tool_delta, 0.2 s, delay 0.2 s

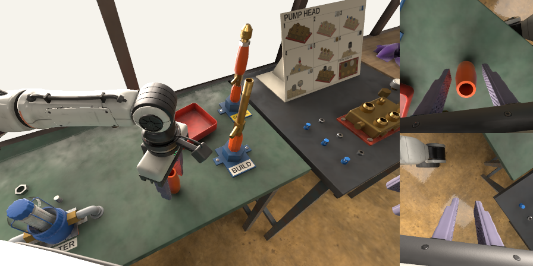R 304 286 114, 0 100 0, 34 0 94, 30. L -70 468 226, 0 100 0, -35 0 -94, 60. Base. Head 12 50. Camera 505, 0 77 64, 100 0 0

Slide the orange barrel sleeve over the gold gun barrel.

R500500500 L500500500500500500468 B500500500
